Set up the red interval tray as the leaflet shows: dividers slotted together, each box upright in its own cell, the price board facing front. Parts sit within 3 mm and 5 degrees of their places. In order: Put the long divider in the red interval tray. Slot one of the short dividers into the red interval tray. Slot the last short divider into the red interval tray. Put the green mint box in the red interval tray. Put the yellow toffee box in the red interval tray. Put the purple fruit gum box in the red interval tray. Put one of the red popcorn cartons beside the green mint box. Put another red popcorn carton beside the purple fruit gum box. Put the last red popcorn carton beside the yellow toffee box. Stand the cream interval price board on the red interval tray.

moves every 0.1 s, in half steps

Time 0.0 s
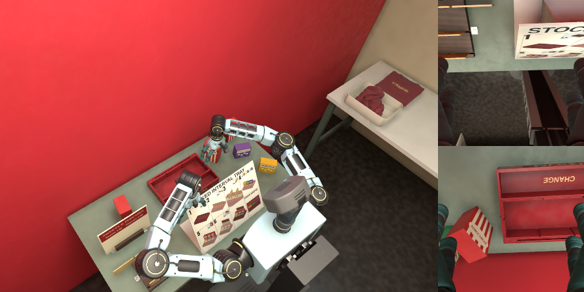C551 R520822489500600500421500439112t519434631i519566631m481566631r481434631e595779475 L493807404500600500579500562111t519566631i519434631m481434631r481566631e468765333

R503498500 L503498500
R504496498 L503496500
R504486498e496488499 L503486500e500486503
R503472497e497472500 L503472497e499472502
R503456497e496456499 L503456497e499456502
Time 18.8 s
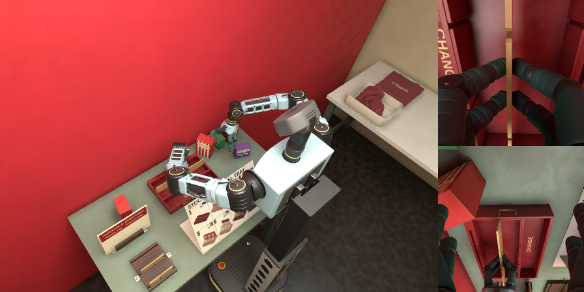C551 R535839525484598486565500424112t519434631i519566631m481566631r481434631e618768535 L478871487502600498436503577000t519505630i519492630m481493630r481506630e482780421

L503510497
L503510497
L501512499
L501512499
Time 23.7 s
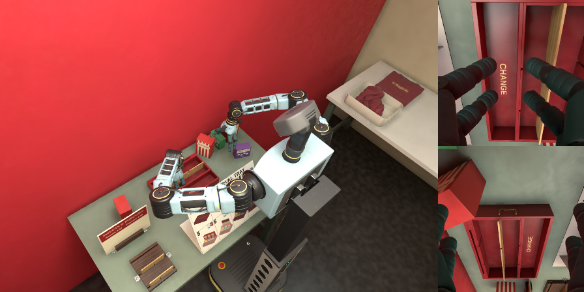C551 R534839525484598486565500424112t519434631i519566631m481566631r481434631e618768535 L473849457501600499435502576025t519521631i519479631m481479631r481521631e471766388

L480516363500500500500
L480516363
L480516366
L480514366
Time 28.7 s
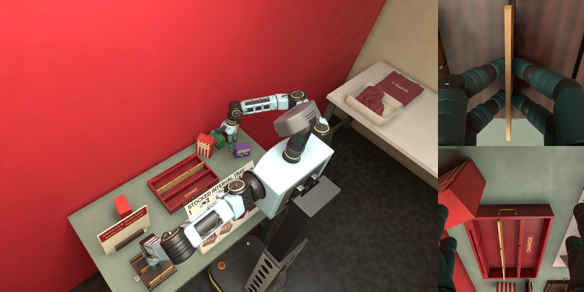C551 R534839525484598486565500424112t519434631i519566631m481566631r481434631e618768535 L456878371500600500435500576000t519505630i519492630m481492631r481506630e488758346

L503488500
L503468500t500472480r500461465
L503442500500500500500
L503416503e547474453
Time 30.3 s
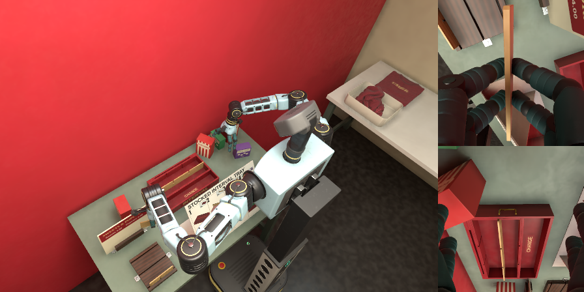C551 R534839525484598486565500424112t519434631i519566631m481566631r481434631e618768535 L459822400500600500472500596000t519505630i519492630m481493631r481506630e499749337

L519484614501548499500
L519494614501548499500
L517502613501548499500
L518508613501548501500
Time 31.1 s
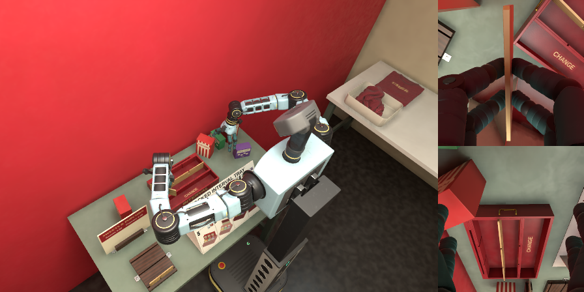C551 R534839525484598486565500424112t519434631i519566631m481566631r481434631e618768535 L464824438501600499527500596000t519505630i519492630m481493631r481506630e477759364

L518536613501548501500e466528609
L518542613501548501500
L518550613501548501500
L516562611501546501500
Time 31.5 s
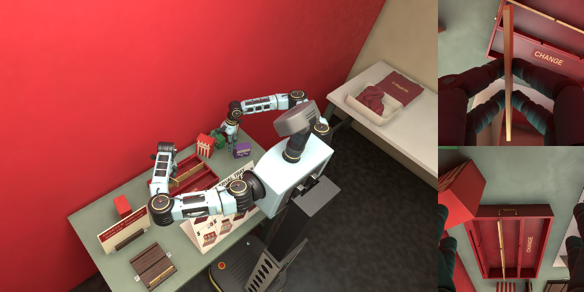C551 R534839525484598486565500424112t519434631i519566631m481566631r481434631e618768535 L466831458501600499552500585000t519505630i519492630m481493631r481506630e472765382

L517578604501544501500
L514592596503540503500
L512604577504534501500t500473481i500541464m500542461
L509608558504526501500
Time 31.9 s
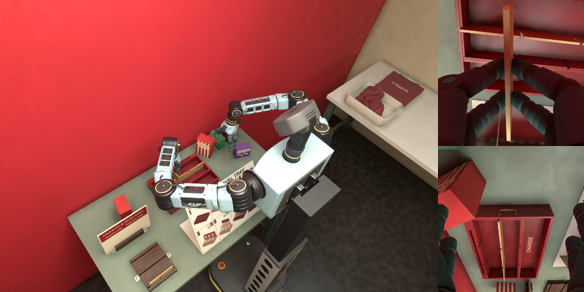C551 R534839525484598486565500424112t519434631i519566631m481566631r481434631e618768535 L468845474501600499571500571000t519505630i519492630m481493631r481506630e473772401

L507600537503518503500
L505584518
L502558507503504503500
L501534499
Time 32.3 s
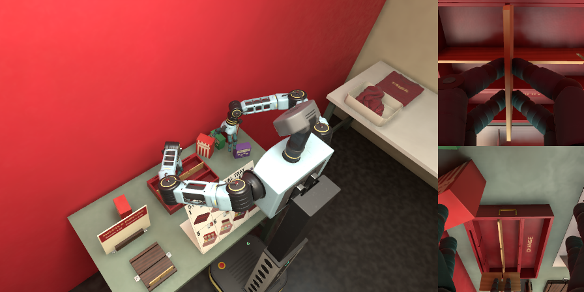C551 R535839525484598486565500424112t519434631i519566631m481566631r481434631e618768535 L469860480501600499576500565000t519505630i519492630m481493631r481506630e477779408

hold
hold
hold
hold
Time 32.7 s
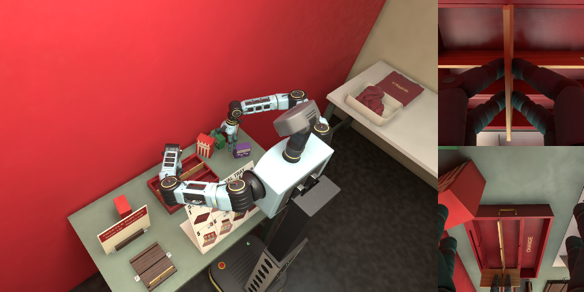C551 R535839525484598486565500424112t519434631i519566631m481566631r481434631e618768535 L469862480500600500576500565000t519505630i519492630m481493631r481506630e477779408

hold
L501498499
L500498497
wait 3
L504504498496500504500
L506508500493502510500
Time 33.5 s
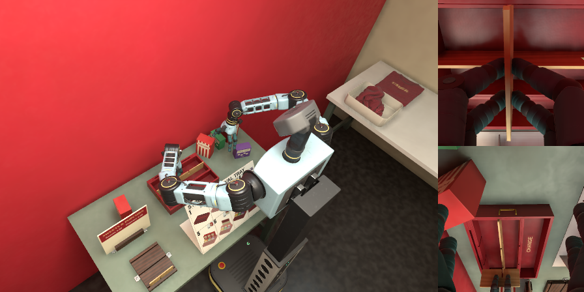C551 R534839525484598486565500424112t519434631i519566631m481566631r481434631e618768535 L469862479500600499576500565000t519505630i519492630m481493631r481506630e477779408

L506512500
L504514501
L503516500
L501516499
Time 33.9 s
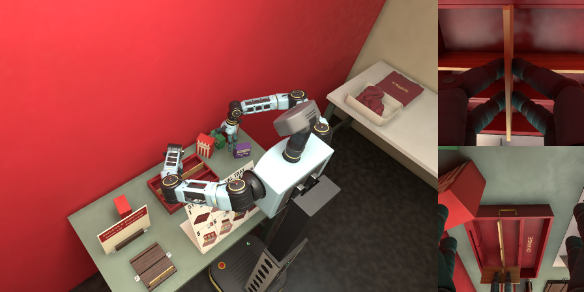C551 R535839525484598486565500424112t519434631i519566631m481566631r481434631e618768535 L469865480496600497577505564000t519505630i519492630m481493631r481506630e478780411

L503512497
L501508499
L500504497
L498500496
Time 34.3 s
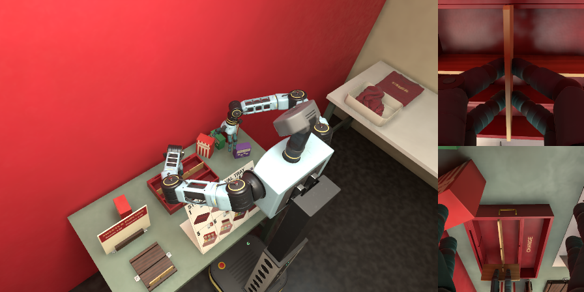C551 R535839525484598486565500424112t519434631i519566631m481566631r481434631e618768535 L469867480496600497577505564000t519505630i519492630m481493631r481506630e478781411

L497500494500498500500
L497500494500496500500t500473482i500541463
L497500494
hold
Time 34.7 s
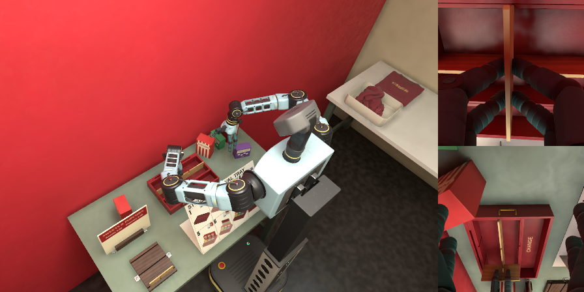C551 R535839525484598486565500424112t519434631i519566631m481566631r481434631e618768535 L469867479496600497576505565000t519505630i519492630m481493631r481506630e478781411

L498500496500504503500
L500502497500508503500
hold
L501502499500504500500
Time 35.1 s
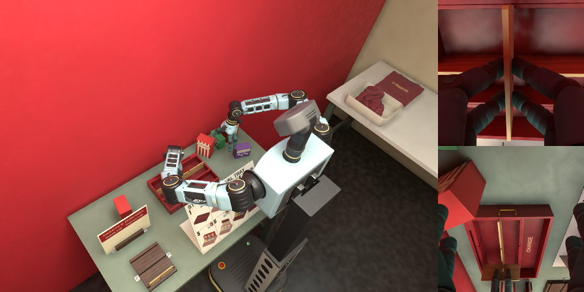C551 R535839525484598486565500424112t519434631i519566631m481566631r481434631e618768535 L469867479496600497577505563000t519505630i519492630m481493631r481506630e478781411

L503504500500500500500
L503504500500496500500
L503504500
L504502498
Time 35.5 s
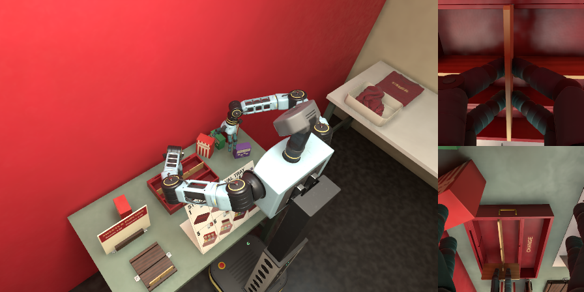C551 R534839525484598486565500424112t519434631i519566631m481566631r481434631e618768535 L469868479496600497577505564000t519505630i519492630m481493631r481506630e479781411

hold
hold
hold
hold
L501502499
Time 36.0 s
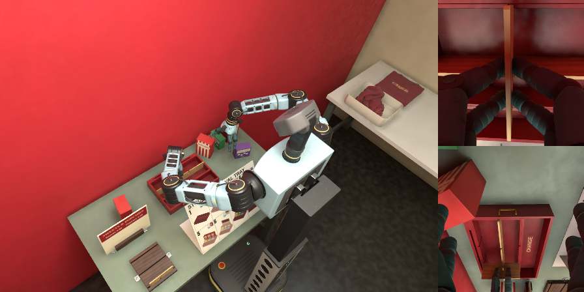C551 R534839525484598486565500424112t519434631i519566631m481566631r481434631e618768535 L469868479496600497577505564000t519505630i519492630m481493631r481506630e479782411

L503506497
L503510497
L501512499
L501512499
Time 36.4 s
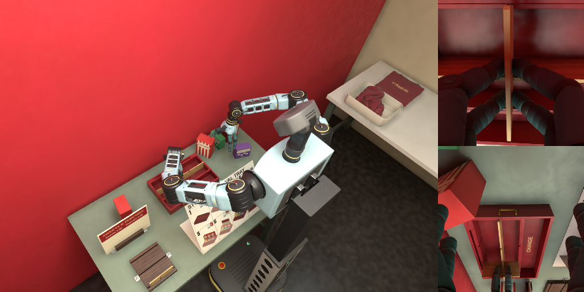C551 R534839525484598486565500424112t519434631i519566631m481566631r481434631e618768535 L469870479496600497577505564000t519505630i519492630m481493631r481506630e479782412

L503512500
L503512500
L503512500
L503512500
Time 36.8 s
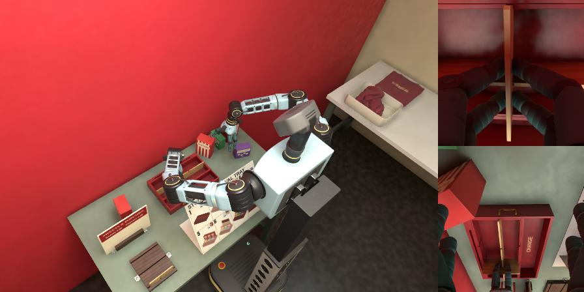C551 R534839525484598486565500424112t519434631i519566631m481566631r481434631e618768535 L469872479496600496577505564000t519505630i519492630m481493631r481506630e480783413

L503510500
L503510500
L503512500t500474483m500542461
L504512498
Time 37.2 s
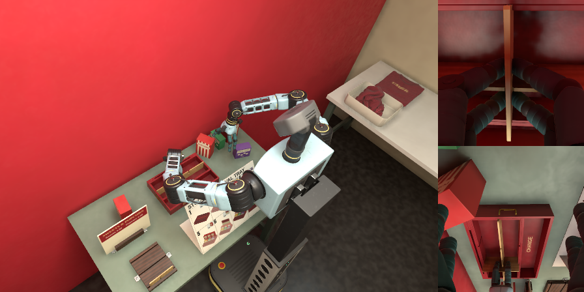C551 R534839525484598486565500424112t519434631i519566631m481566631r481434631e618768535 L469875479496600497577505564000t519505630i519492630m481493631r481506630e481784413

L504512498
L504512498
L503512500
L503512500
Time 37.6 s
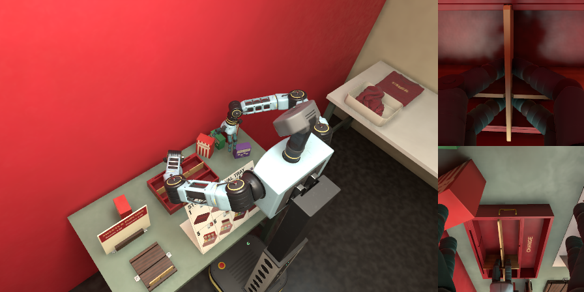C551 R534839525484598486565500424112t519434631i519566631m481566631r481434631e618768535 L469877479496600496577505564000t519505630i519492630m481493631r481506630e482785414

L503510500
L503508500
hold
hold
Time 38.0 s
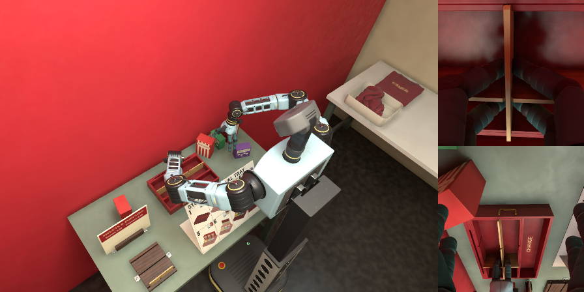C551 R535839525484598486565500424112t519434631i519566631m481566631r481434631e618768535 L469878479496600497577505564000t519505630i519492630m481493631r481506630e482786415

hold
L501498499
hold
hold
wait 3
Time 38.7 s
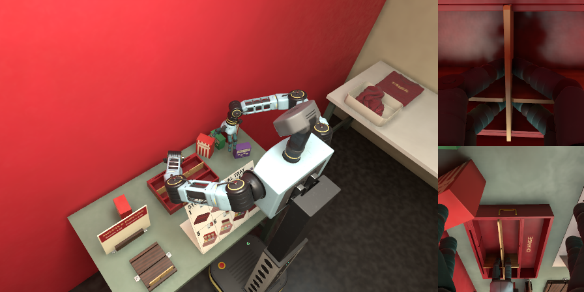C551 R535839525484598486565500424112t519434631i519566631m481566631r481434631e618768535 L469878479496600497577505564000t519506630i519492630m481493631r481506630e482786414

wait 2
Lt500475484i500540465m500541463r500462467
Lt500487494i500523487m500523486r500479488
L504502498t500501500i500499500m500499500r500501500
Lt500502500i500498500m500498500r500502500
Lt500504500i500496500m500496500r500504500
Lt500512500i500489500m500489500r500512500
L501500499t500514500i500486500m500487499r500514500
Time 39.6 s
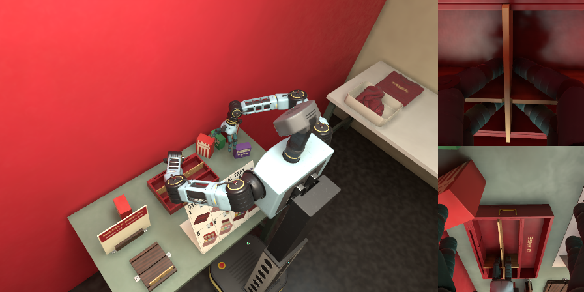C551 R535839525484598486565500424112t519434631i519566631m481566631r481434631e618768535 L469878479496600497577505564008t519511631i519487631m481487631r481511631e482786414

Lt500510500i500491500m500491500r500510500
Li500497500m500496500
hold
hold
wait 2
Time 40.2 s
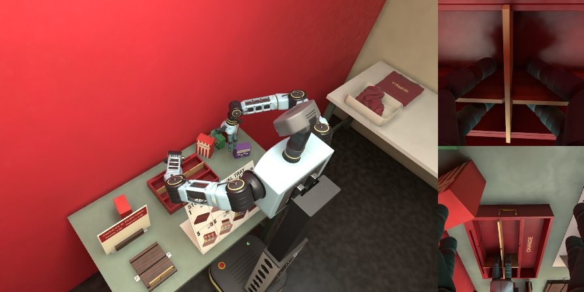C551 R535839525484598486565500424112t519434631i519566631m481566631r481434631e618768535 L469878479496600497577505564026t519521631i519479631m481479631r481521631e482786414

L501486499
L503466497
L501436496
L501408493500498500500
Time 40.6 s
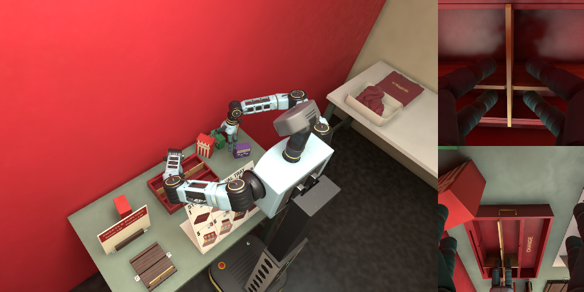C551 R535839525484598486565500424112t519434631i519566631m481566631r481434631e618768535 L469872479495600497577505564026t519521631i519479631m481478631r481521631e480784413

L501392484500496500500
L501388476499492499500
L500410462499486499500
L500440445499480499500
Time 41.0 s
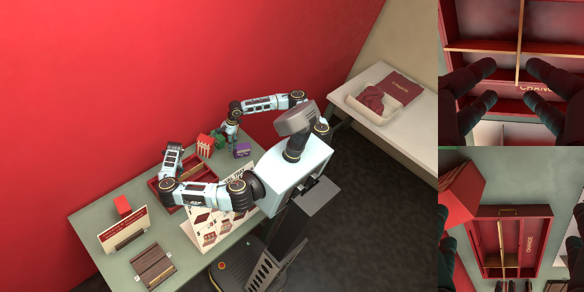C551 R535839525484598486565500424112t519434631i519566631m481566631r481434631e618768535 L469855475496600497573505568026t519521631i519479631m481478631r481521631e475776405

L499466422499472499500
L497480401500464497500
L498488385500458497500
L498490377500456497500
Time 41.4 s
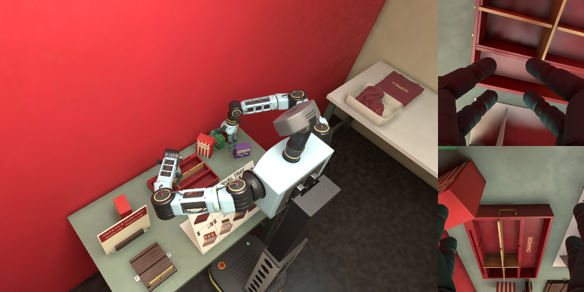C551 R534839525484598486565500424112t519434631i519566631m481566631r481434631e618768535 L468852462497600497560504580026t519521631i519479631m481478631r481521631e473773390

L498492374500454497500
L498490374500454497500
L498492374499454499500
L498490374499454499500
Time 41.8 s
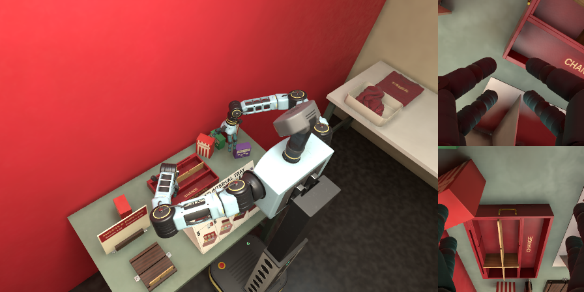C551 R534839525484598486565500424112t519434631i519566631m481566631r481434631e618768535 L468850438498600497535503594026t519521631i519479631m481478631r481521631e475768371

L499492373499454499500
L500490374501452499500
L500492374501452499500
L499490376501454499500
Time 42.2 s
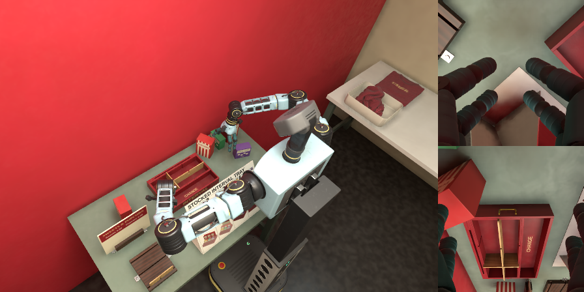C551 R534839525484598486565500424112t519434631i519566631m481566631r481434631e618768535 L467849417499600498508502600026t519521631i519479631m481478631r481521631e482759354

L498492377500454500500
L498494377500454500500
L498496377500454500500e565452437
L499498376500456500500
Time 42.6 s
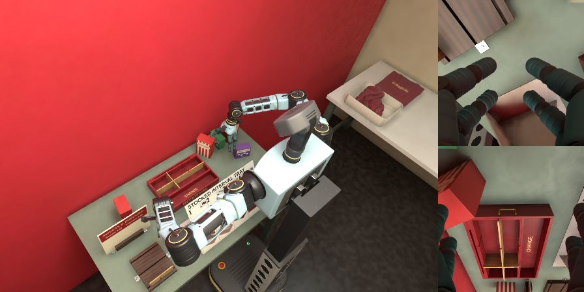C551 R534839525484598486565500424112t519434631i519566631m481566631r481434631e618768535 L466848397500600499482501598026t519521631i519479631m481478631r481521631e492750342

L501502377500456500500
L501506377500454500500
L499510376500454500500
L499516376500454500500
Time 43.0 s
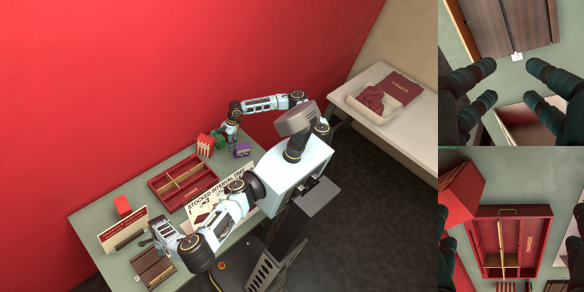C551 R534839525484598486565500424112t519434631i519566631m481566631r481434631e618768535 L466850376500600500456500590026t519521631i519479631m481478631r481521631e503743335

L499530381500456500500
L498544388500460500500e517502491
L499554411499468501500
L500558439499478501500
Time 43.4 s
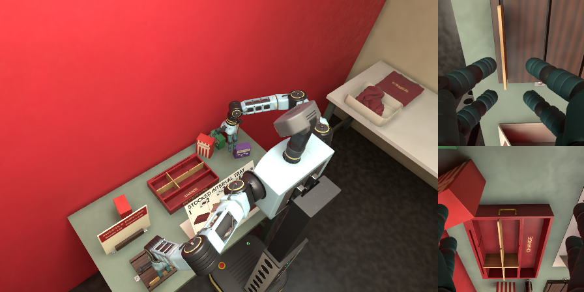C551 R534839525484598486565500424112t519434631i519566631m481566631r481434631e618768535 L465856360501600500439500579026t519521631i519479631m481478631r481521631e506742333

L500544467
L502526486
hold
hold
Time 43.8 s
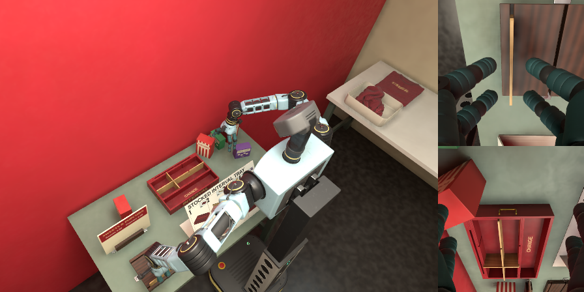C551 R534839525484598486565500424112t519434631i519566631m481566631r481434631e618768535 L465862356500600500435500576026t519521631i519479631m481478631r481521631e504744334

hold
L503498500
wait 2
L503498503
hold
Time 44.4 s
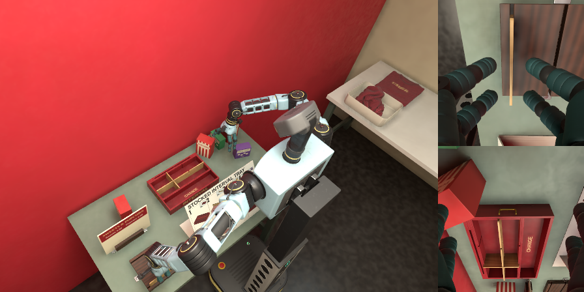C551 R534839525484598486565500424112t519434631i519566631m481566631r481434631e618768535 L465862356500600500435501576026t519521631i519479631m481478631r481521631e504744334

hold
hold
L503502500i500501500m500501500
L503516500501500501500t500496500i500505500m500505500r500496500
L503534500
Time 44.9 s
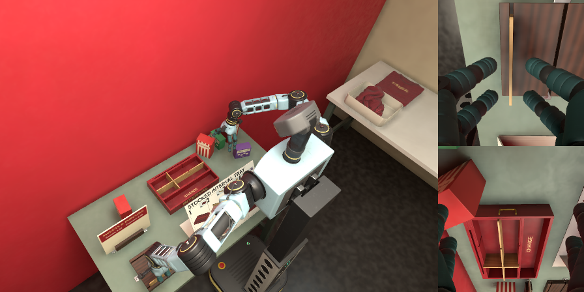C551 R534839525484598486565500424112t519434631i519566631m481566631r481434631e618768535 L465863356500600500435500576024t519520631i519480631m481480631r481520631e503745334

L503556500t500496500i500505500m500505500r500496500
L503572500i500504499m500505499r500496499
L503570500t500489496i500517493m500518493r500483493
L503556500t500496499i500506498m500507498r500494498
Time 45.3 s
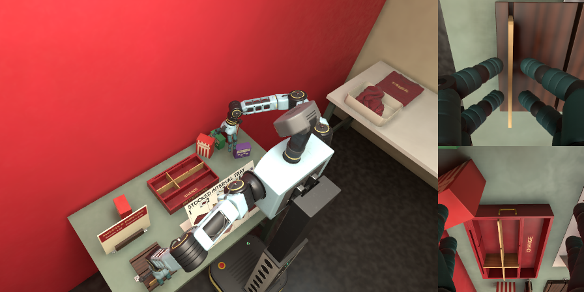C551 R534839525484598486565500424112t519434631i519566631m481566631r481434631e618768535 L465872356500600501435500576015t519516631i519485630m481485631r481516630e496751339

L504532498t500490496i500515493m500515493r500485494
L504514498t500505502i500492503m500492503r500506503
Lt500505503i500490504m500490504r500507504
Lt500506503i500488505m500488504r500508504
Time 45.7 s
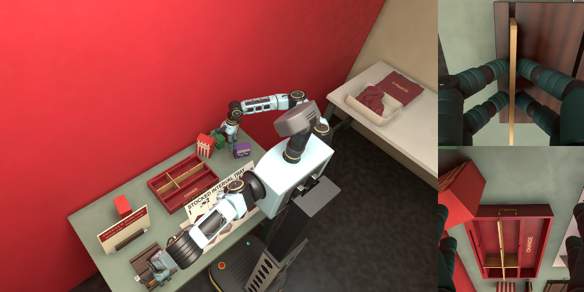C551 R535839525484598486565500424112t519434631i519566631m481566631r481434631e618768535 L466878356500600500435500576008t519513630i519488629m481489630r481512630e493753341

Lt500502501i500495502m500495502r500504502
Li500499500m500499500r500501500
Li500502500m500502500
L503498500r500499499
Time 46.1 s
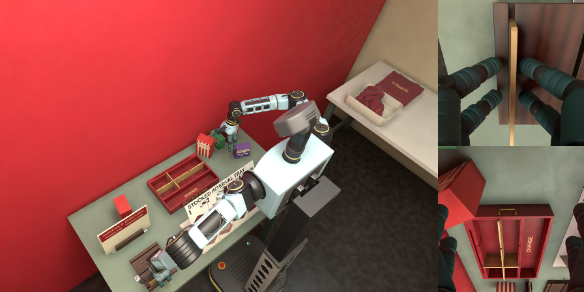C551 R534839525484598486565500424112t519434631i519566631m481566631r481434631e618768535 L465878356500600500435500576015t519515631i519484631m481484632r481516632e493753341

Li500501500
hold
hold
Lt500495500i500506499m500506499r500496500
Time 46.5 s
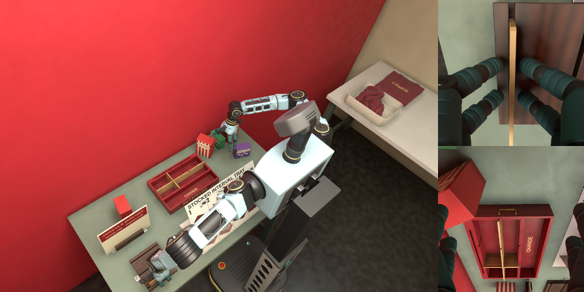C551 R534839525484598486565500424112t519434631i519566631m481566631r481434631e618768535 L465878356500600500435500576014t519515631i519485631m481485632r481515631e493753341

hold
Lt500495500i500506500m500506500r500496500
Lt500495500i500505500m500505500r500495500
Lt500495500i500504500m500505500r500495500
